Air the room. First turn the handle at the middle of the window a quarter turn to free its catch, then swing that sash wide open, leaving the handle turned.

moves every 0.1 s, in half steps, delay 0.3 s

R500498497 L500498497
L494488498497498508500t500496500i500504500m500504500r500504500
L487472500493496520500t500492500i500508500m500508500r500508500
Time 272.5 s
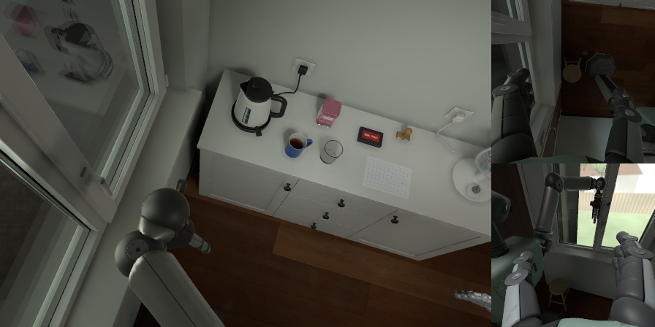C568 R632698245400508500500491600126t500425645i523574647m500574647r477574647e736727174 L485720291500600499597500474126t500576645i523426647m500426647r477426647e522666219

R500500497 L483450510488492536500t500490500i500510500m500510500r500510500
L481430518483488552500t500489500i500510500m500510500r500510500
L478414529482484567500t500491500i500510500m500510500r500510500
L477404538483480580500t500492500i500511500m500511500r500511500
L479412544490478583500t500494500i500511500m500511500r500511500
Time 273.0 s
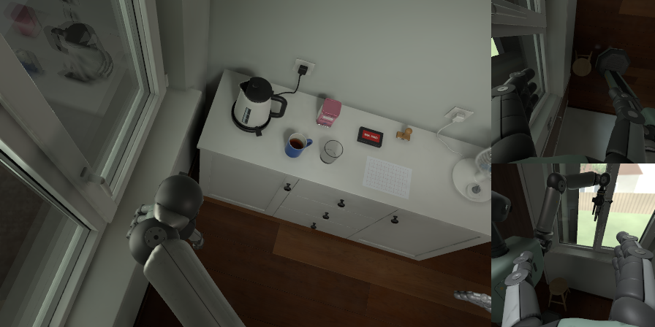C568 R632698245400508500500491600126t500425645i523574647m500574647r477574647e736727174 L481712293481598492596517478115t500567645i523435647m500435647r477435647e526666223

L481428548500476583500t500494500i500511500m500511500r500511500
L484448548511476576500t500494500i500511500m500511500r500511500
L486464545517480568500t500493499i500511500m500511500r500511500
L486480539523482562500t500492499i500512500m500512500r500512500
L488492536528484556500t500490500i500512500m500512500r500512500
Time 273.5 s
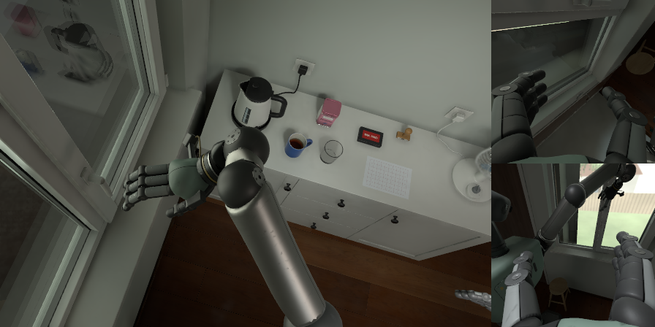C568 R633698245400508500500491600126t500425645i523574647m500574647r477574647e736727174 L475690304425561475565576493088t500557646i523451647m500451647r477451647e548679247

L492502531532486551500t500490500i500505500m500505500r500505500
L491510526532488547500t500490500i500505500m500505500r500505500
L490524513532494537500t500490500i500504500m500504500r500504500
L487538498532498527500t500490500
L489548484536502515500t500498499
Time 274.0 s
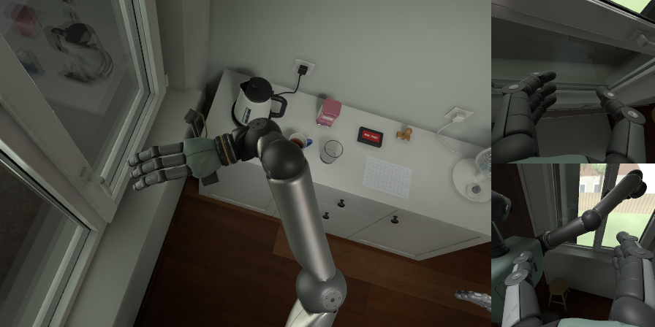C568 R633698245400508500500491600126t500425645i523574647m500574647r477574647e736727174 L472686315407522471516596523063t500546645i523465647m500465647r477465647e560703265

L489556474541506506500t500489498i500507499m500507499r500507499
L492564471550512497500t500498500i500501500m500501500r500501500e547564498
L492572474558516493500e551554488
L495582484568518486500t500499501i500497500m500497500r500497500e545546486
L495588496577518481500e525548494
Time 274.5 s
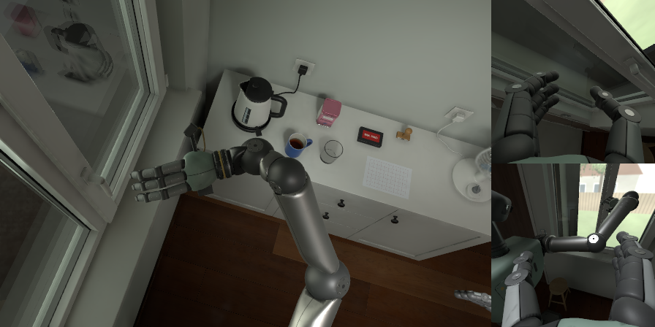C568 R632698245400508500500491600126t500425645i523574647m500574647r477574647e736727174 L470698314404516478501584555046t500535644i523471647m500471647r477471647e571726272

L500582507576514479500t500498500e514550498
L504572515568510479500e506550502
L510552517554508481500e496544505
L515536514539506484500e502530501
L513524510526504489500
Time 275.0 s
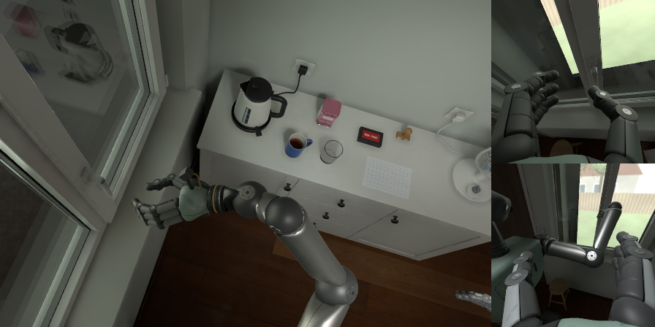C568 R633698245400508500500491600126t500425645i523574647m500574647r477574647e736727174 L470720313406534509520530593047t500533645i523469647m500469647r477469647e581742269

L508512503515502494500
L503506500507502498500
hold
hold
hold
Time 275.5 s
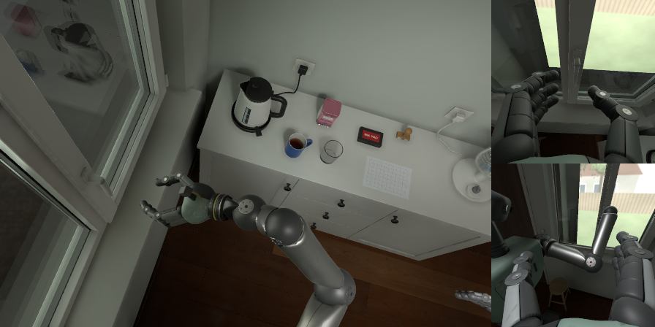C568 R633698245400508500500491600126t500425645i523574647m500574647r477574647e736727174 L473728317411538524526501597047t500533645i523469647m500469647r477469647e582749269

hold
hold
L495498494
L495498494501500498500
hold
hold
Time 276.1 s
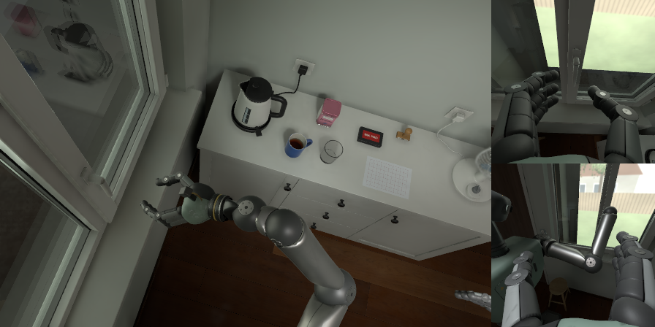C568 R633698245400508500500491600126t500425645i523574647m500574647r477574647e736727174 L473728317411538524526500596047t500533645i523469647m500469647r477469647e582749269

L482518504500500497500t500496500i500503500m500503500r500503500
L466540509498500496500t500495500i500505500m500505500r500505500
L452558514498500493500t500495500
L445566516497500490500t500495500i500505500m500505500r500505500
L442568517497500490500t500495500i500505500m500505500r500505500
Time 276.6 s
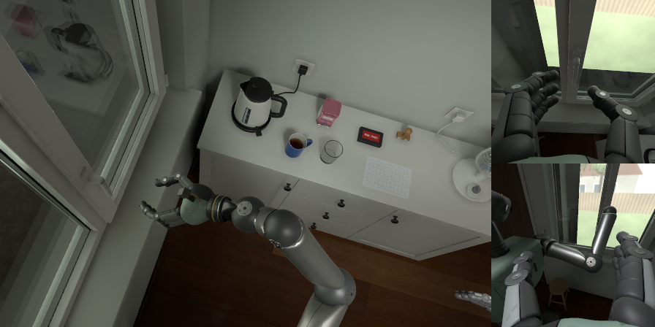C568 R633698245400508500500491600126t500425645i523574647m500574647r477574647e736727174 L472730317411540524526500596046t500532645i523469647m500469647r477469647e582749269

L442570517497500490500t500495500i500505500m500505500r500505500
L444570515499500492500t500495500i500505500m500505500r500505500
L445568516499500492500t500495500i500505500m500505500r500505500
L442566517499500492500t500495500i500505500m500505500r500505500
L440560517499500492500t500495500i500505500m500505500r500505500
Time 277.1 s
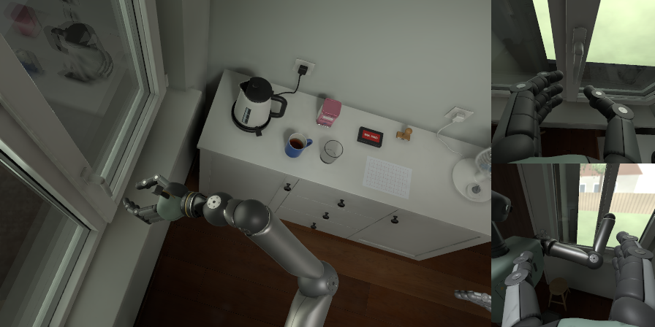C568 R633698245400508500500491600126t500425645i523574647m500574647r477574647e736727174 L458747322415547523526501597031t500525645i523477647m500477647r477477647e572753274

L445542513t500495500i500505500m500505500r500505500
L453524510500502497500t500495500i500505500m500505500r500505500
L466514505t500495500i500505500m500505500r500505500
L479506502t500495500i500505500m500505500r500505500
L487502498t500499500i500505500m500505500r500505500
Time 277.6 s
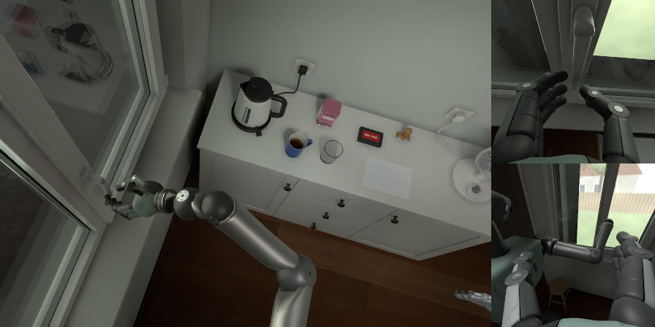C568 R632698245400508500500491600126t500425645i523574647m500574647r477574647e736727174 L443764327418553521525500597018t500519645i523484647m500484647r477484647e559756278

Li500505500m500501500r500505500
Li500505500r500505500
Li500506500m500500499r500505500
Lt500491497i500502499m500504499r500502499
L498498496t500482493i500506497m500509497r500505497
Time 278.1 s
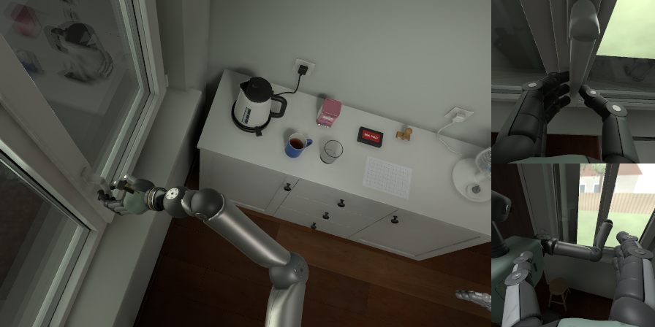C568 R633698245400508500500491600126t500425645i523574647m500574647r477574647e736727174 L438766329418553522527500596014t500518646i523490647m500487647r477491647e555756279

L501498506508498499500t500473487i500509494m500514495r500510494
L504496515518498496500t500472486i500511494m500514494r500512494
L508494526528500493500t500474487i500510495m500515494r500515493
L510490537536502492500t500476488m500517493r500518492
L513486550539504492500t500479489m500520492r500523490
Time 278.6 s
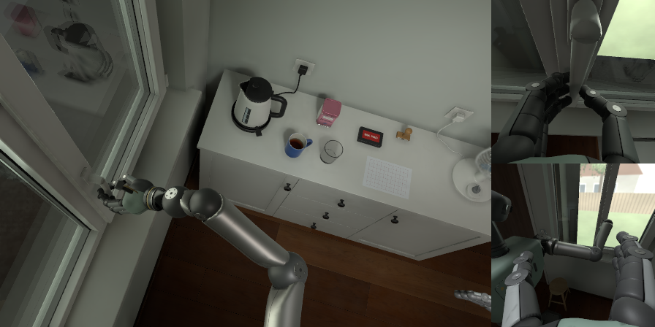C568 R632698245400508500500491600126t500425645i523574647m500574647r477574647e736727174 L438766329418553523526498597012t500517645i523494646m500487647r477491647e555756279

L514484561542506491500t500479488m500520492r500521492
L517480568543506492500
L516474565544506495500
L515468559542506497500
L515462554544506495500t500486492i500516493
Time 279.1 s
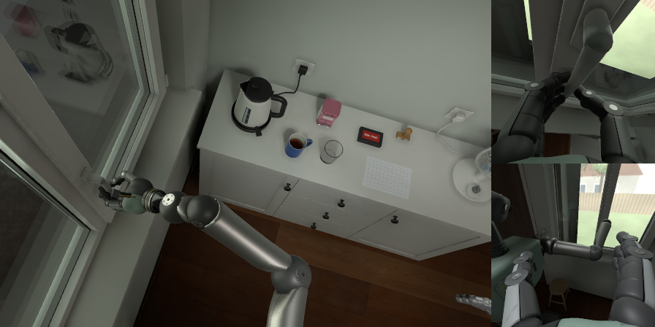C568 R632698243400508500500490600126t500425645i523574647m500574647r477574647e736727174 L439765333423553536522469593012t500509643i523491647m500480649r477480649e557753278

L513458550544506495500
L514454545542506497500
L510450540542504497500m500527491
L510444537542504497500i500518492
L510440533544504498500
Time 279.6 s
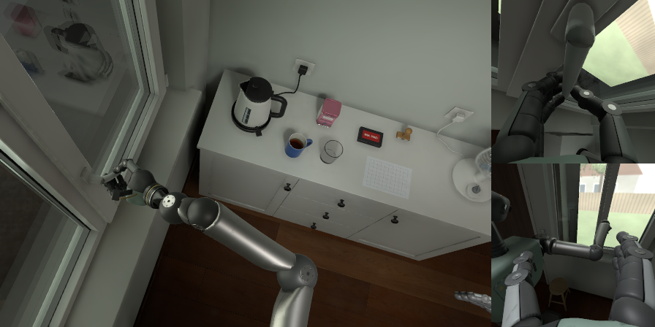C568 R632698244400508500500491600126t500425645i523574647m500574647r477574647e736727174 L441761343427544552517437576011t500505641i523487648m500476649r477479650e560750278

L510436530544504498500
L509432524544502498500
L507430520543502500500
L506428515543502500500
L506426509544500498500
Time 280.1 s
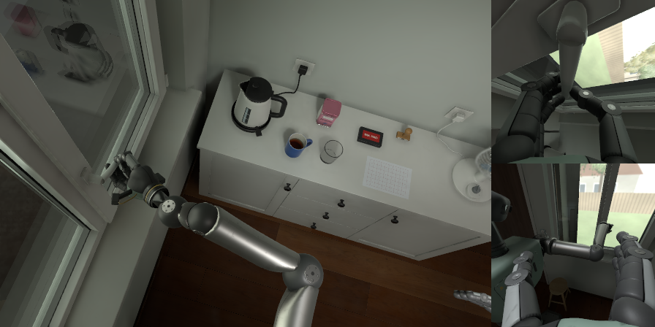C568 R632698245400508500500491600126t500425645i523574647m500574647r477574647e736727174 L443754348431530565509414550010t500503640i523485648m500476649r477479650e563748277

L504424505541500498500
L503426500540500500500t500490494r500525491
L502430497533500502500
L501436496526498505500
L501444496518498506500
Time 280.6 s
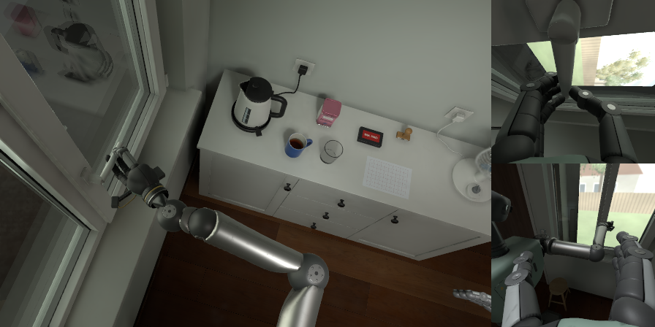C568 R632698246400508500500491600126t500425645i523574647m500574647r477574647e736727174 L443745350432514572500402519010t500502639i523484649m500475649r477480649e566745276

hold
L501464496
L501478496
L501490496
L501498496
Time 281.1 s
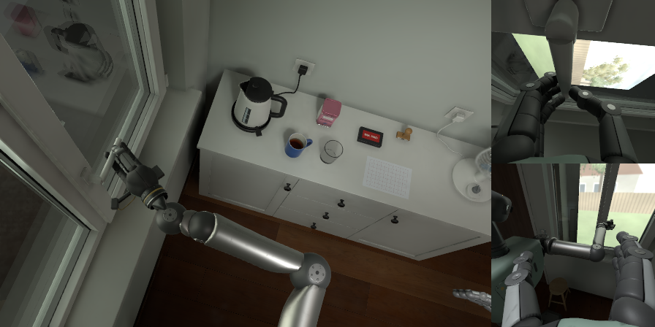C568 R632698246400508500500491600126t500425645i523574647m500574647r477574647e736727174 L443742350433505574497400503010t500502639i523484649m500475650r477480649e567745276

L500498497
Lt500486493i500516493m500523492r500520492
hold
hold
L498494496e500512500
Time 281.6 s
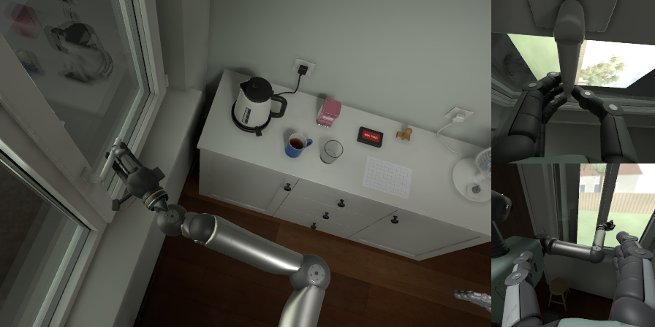C568 R632698245400508500500491600126t500425645i523574647m500574647r477574647e736727174 L443743350433501574500400501010t500506641i523488648m500479649r477484649e567748276

Le496548499
Le488572499
L498496496e484582495
Le478582493
Le472576491
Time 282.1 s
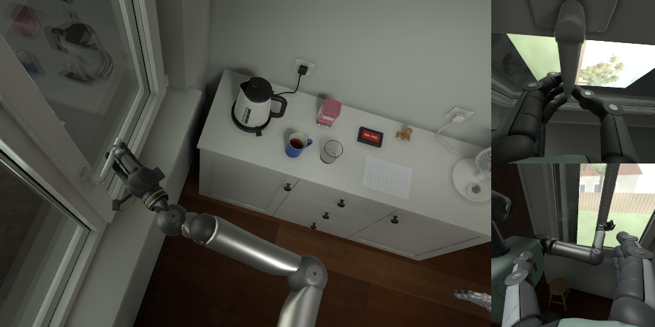C568 R632698245400508500500491600126t500425645i523574647m500574647r477574647e736727174 L443743350433500574500400501010t500506641i523488648m500479649r477484649e566752276

Le466574489
L498498496e461574486
L498498496500496500500e455570484
Le452566481
Le446562479
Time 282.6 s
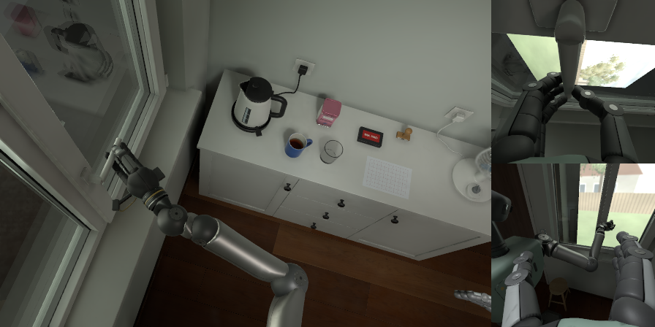C568 R632698245400508500500491600126t500425645i523574647m500574647r477574647e736727174 L443743350433500574500400500010t500506641i523488648m500479649r477484649e560774274

L496498495t500484492m500521493r500518493e441558475
L496500495e438554473
L496500495501498498500e438546473
L508500493e460532480
L520500493
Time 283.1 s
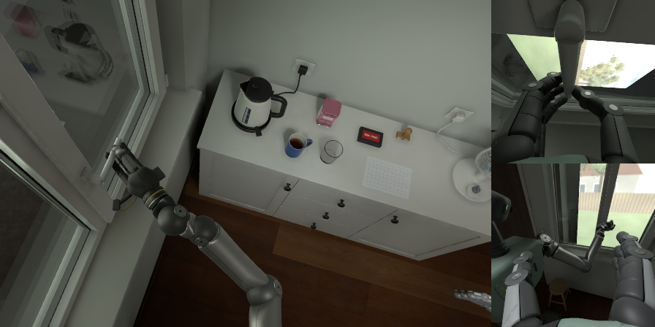C568 R632698245400508500500491600126t500425645i523574647m500574647r477574647e736727174 L444742350433500574501400500010t500507641i523488648m500479649r477484649e546792268

L542500491
L562500491t500483491i500514494r500516494
L584500491
L599500495500496500500e558508489
L609498502500494500500t500481488r500512495e563502490
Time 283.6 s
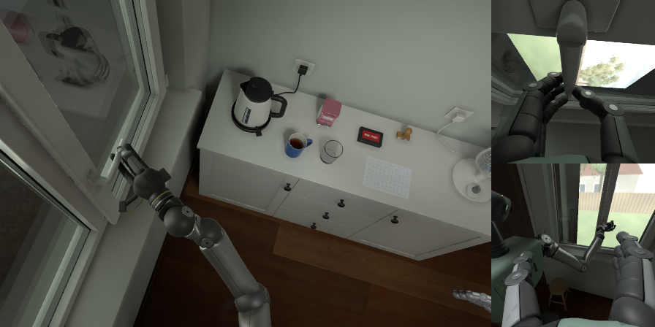C568 R632698245400508500499491600126t500425645i523574647m500574647r477574647e736727174 L449743349432500574500400500010t500507642i523488648m500480649r477486649e539799264

L607500508500492500500m500521492r500506498
L605500514500490500500t500481488i500511495m500520493r500506497
L601502519498486499500e557482498
L599502525498484499500e549476502
L597502531500482500500e554466505
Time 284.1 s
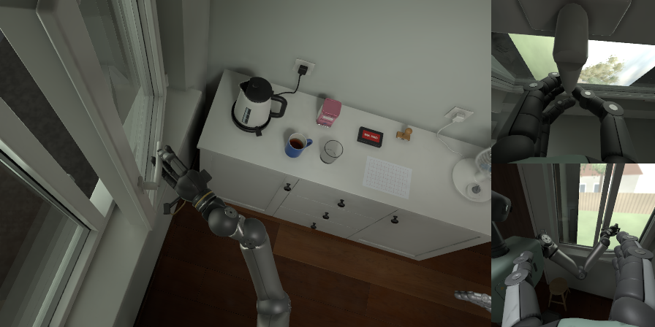C568 R633698245400508500500491600126t500425645i523574647m500574647r477574647e736727174 L475743349429499570501400499010t500507641i523490647m500480649r477498644e554801260

L596502535500482500500i500509497e556454509
L597502541498482499500e552442514
L586502542498482499500
L574502541500482500500
L559502535500484500500
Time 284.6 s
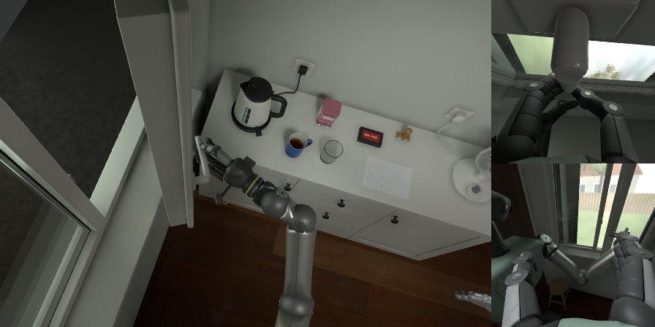C568 R633698245400508500500491600126t500425645i523574647m500574647r477574647e736727174 L501743356419500558500400499009t500507641i523491647m500480649r477503641e569794261

L546502529498488499500i500507497m500521492
L529502522498490499500
L519502514
L511502508500498500500
hold
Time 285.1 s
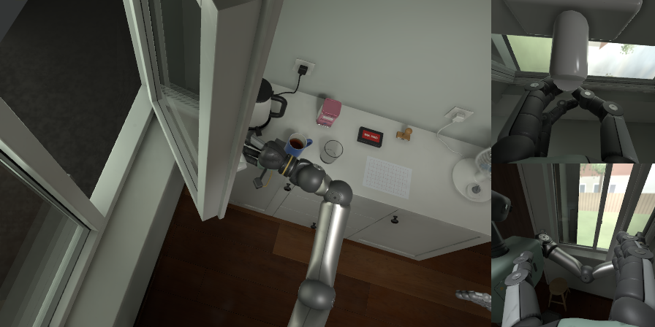C568 R633698245400508500500491600126t500425645i523574647m500574647r477574647e736727174 L519743366411500545500400500009t500506641i523491647m500480649r477503641e578776266

L497502500
Lt500481488i500506498
Lt500484490i500505498m500518494
L497502498t500493496i500502499m500508498
L499502494t500501500i500500499m500500501
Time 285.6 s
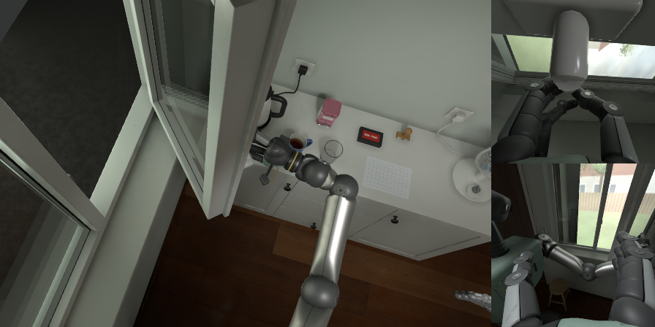C568 R633698245400508500500491600126t500425645i523574647m500574647r477574647e736727174 L522743367410499543501400500009t500506641i523491647m500480649r477503641e579769268

Li500499500m500499500r500499500
Lr500498500
Lt500500499i500499500m500499499
Lt500501499i500498499m500498499r500497500
Lt500507501i500493499m500496499r500491502
Lt500515503i500487499m500496499r500482504
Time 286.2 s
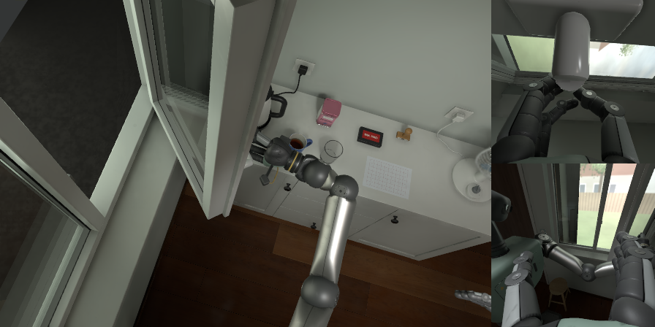C568 R633698245400508500500491600126t500425645i523574647m500574647r477574647e736727174 L522743367410499543501400500013t500509641i523490647m500478650r477503641e579770267

Lt500521503i500483499m500495498r500481504
L496498495t500519503i500486500m500493498r500481503
L507502480t500516502i500489501m500491499r500480502
L522508464500498503500t500513501i500490500m500490499r500482501
L536512465495500524500t500513500i500489500m500489499r500483500
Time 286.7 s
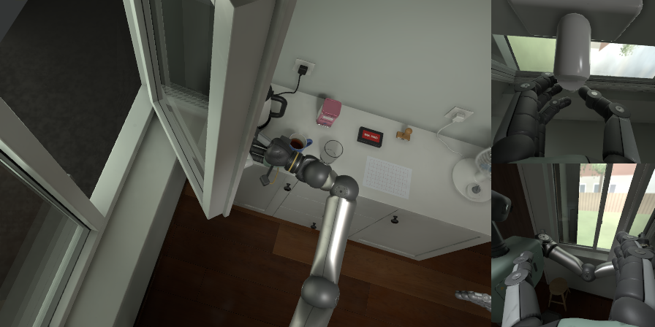C568 R633698245400508500500491600126t500425645i523574647m500574647r477574647e736727174 L522743367410500543501400500029t500521643i523478646m500475648r477488645e579770267

L544512475488502549500t500513500i500489500m500489500r500486500
L553518480479502564500t500513500i500488500m500488500r500487500
L562520477471500571500t500513500i500488500m500488500r500488500
L564506451467496568500t500513500i500488500m500488500r500488500
L556484419467492560500t500513500i500488500m500488500r500488500
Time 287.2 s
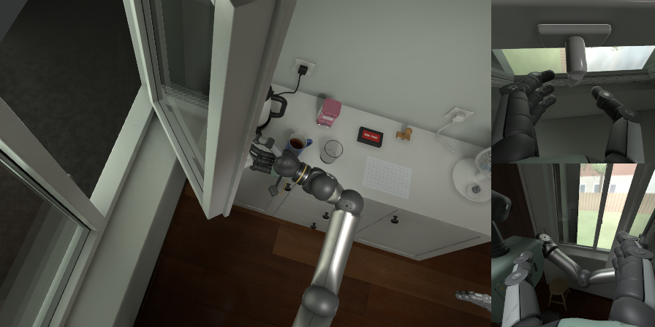C568 R633698245400508500500491600126t500425645i523574647m500574647r477574647e736727174 L530745361411485544518402504063t500541645i523462647m500461646r477462646e581783261

L527458398472490541500t500513500i500488500m500488500r500488500
L491440393476488519500t500512500i500488500m500488500r500488500
L453432397483492500500t500512500i500489500m500489500r500488500
L425436406490498483500t500513500i500490500m500489500r500488500e488508499
L407442417500506470500t500508500i500493500m500491499r500493500e499492512
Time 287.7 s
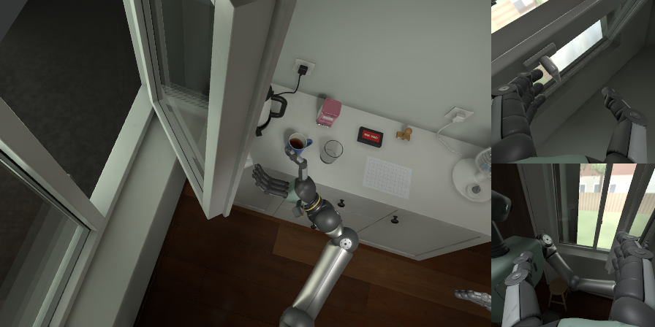C568 R633698245400508500499491600126t500425645i523574647m500574647r477574647e736727174 L545743345427454551565431531099t500559645i523444647m500443647r477444647e570808247

L396444429508512459500t500504500i500493500m500494500r500493500e510478523
L382448441518516453500t500503500e510464537
L373452452525518454500t500502499e514450545
L375458483530522450500e522434551
L382464517534526445500
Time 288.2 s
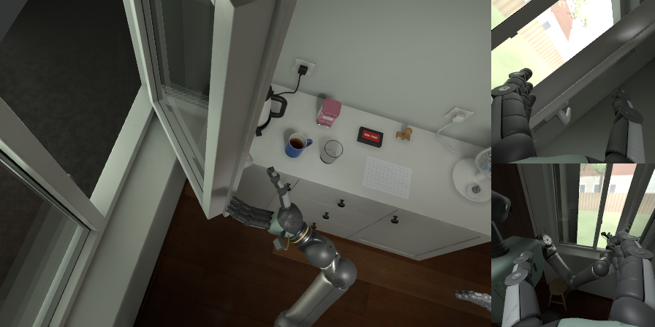C568 R633698245400508500500491600126t500425645i523574647m500574647r477574647e736727174 L526727321422472555553422535126t500573646i523429647m500427646r477429647e568810247

L418478543533530447500
L454490558528534449500t500501500
L497500553523534452500
L534506541521532458500
L556508535516530465500e516486499
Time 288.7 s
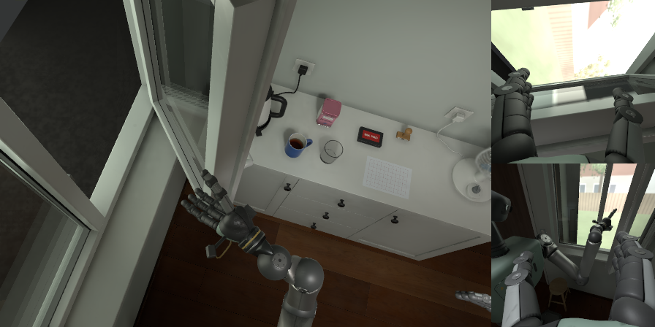C568 R633698245400508500500491600126t500425645i523574647m500574647r477574647e736727174 L496717321428491568514401502126t500575645i523426647m500426647r477426647e570792261

L570508540512530467500e514490498
L571508549507528470500r500501500
L575508557503528472500
L573504563498526476500
L567504563494522478500
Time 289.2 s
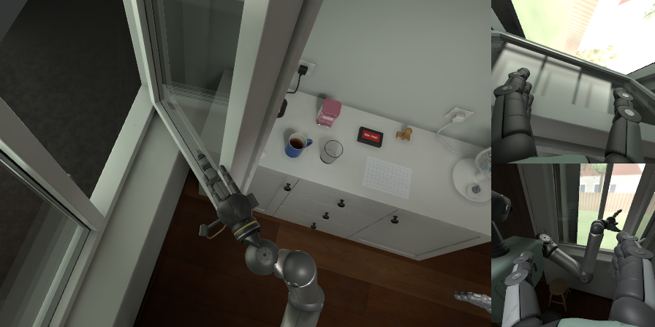C568 R632698244400508500500491600126t500425645i523574647m500574647r477574647e736727174 L504719333449501586475404486126t500576645i523426647m500426647r477426647e574783265

L562502564493518480500
L559504567490516480500e508464509
L555504564489512484500e492472514
L550504560490508487500r500499500e490476513
L542502554493506490500e482484514
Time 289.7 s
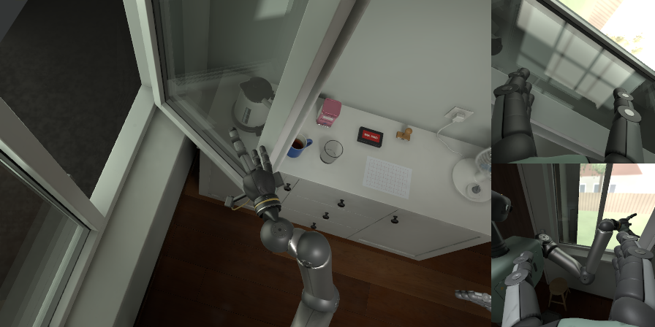C568 R633698245400508500500491600126t500425645i523574647m500574647r477574647e736727174 L525721351471512595452412497126t500576645i523426647m500426647r477427647e581774265

L537500548494504491500e479488514
L528502539495502494500
L523500532496502495500
L518498523498502496500
L512500517498502496500
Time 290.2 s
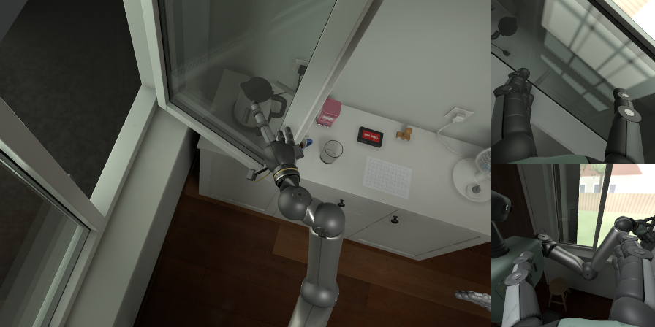C568 R633698245400508500500491600126t500425645i523574647m500574647r477574647e736727174 L539722368480523595442419508126t500576645i523426647m500426647r477426647e578768268

L506500509
hold
hold
hold
L487496480
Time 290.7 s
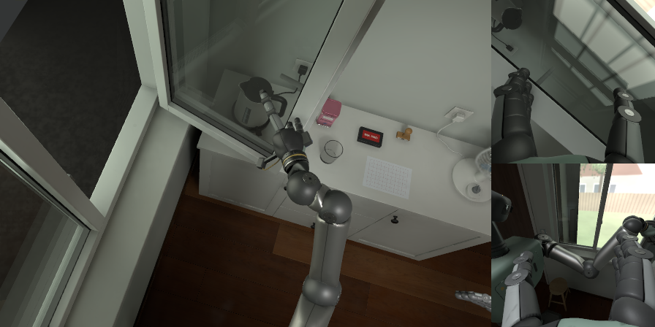C568 R633698245400508500500491600126t500425645i523574647m500574647r477574647e736727174 L544722374482526595439421511126t500576645i523426647m500426647r477426647e579764269

L478494463
L465492444
L459490432
L461490436e504490501
L468492446e523472492
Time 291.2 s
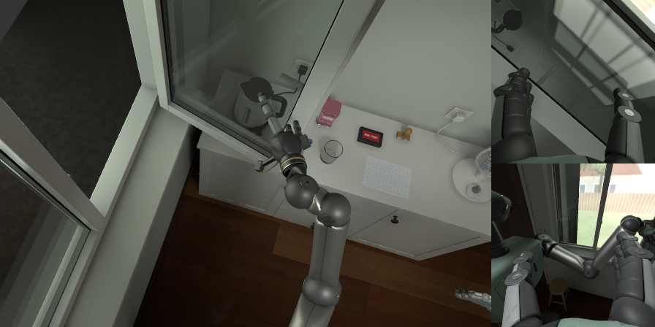C568 R633698245400508500500491600126t500425645i523574647m500574647r477574647e736727174 L543722371482526595440421511126t500576645i523426647m500426647r477426647e579765269

L477494460e534470488
L483496472e528474489
L489498484e519484492
hold
hold
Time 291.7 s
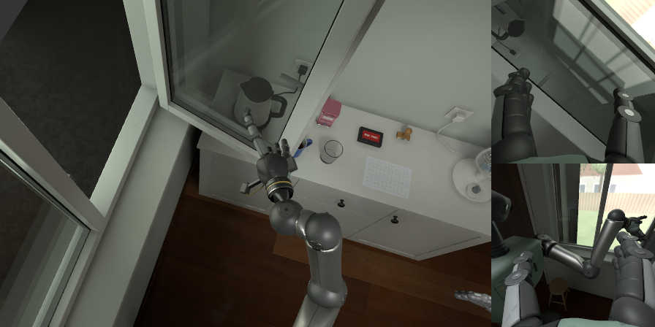C568 R633698245400508500500491600126t500425645i523574647m500574647r477574647e736727174 L534720356483526595440421511126t500576645i523426647m500426647r477426647e582760268

hold
hold
hold
hold
hold
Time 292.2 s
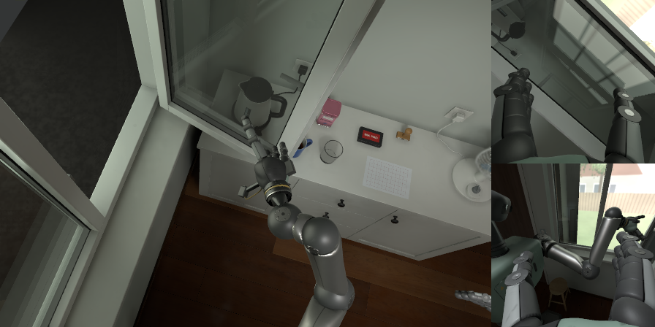C568 R633698245400508500500491600126t500425645i523574647m500574647r477574647e736727174 L533720355482526595440421511126t500576645i523426647m500426647r477426647e585758267

hold
hold
hold
hold
hold
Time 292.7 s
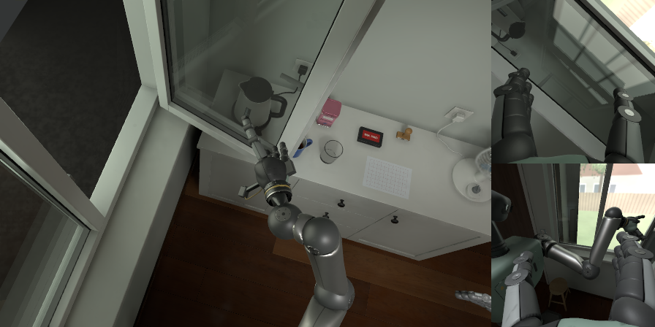C568 R633698245400508500500491600126t500425645i523574647m500574647r477574647e736727174 L533720355482526595440421511126t500576645i523426647m500426647r477426647e585758267

hold
hold
hold
hold
hold
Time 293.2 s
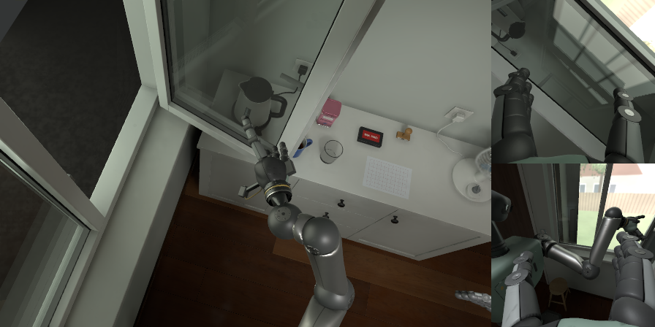C568 R633698245400508500500491600126t500425645i523574647m500574647r477574647e736727174 L533720355482526595440421511126t500576645i523426647m500426647r477426647e585758267

done
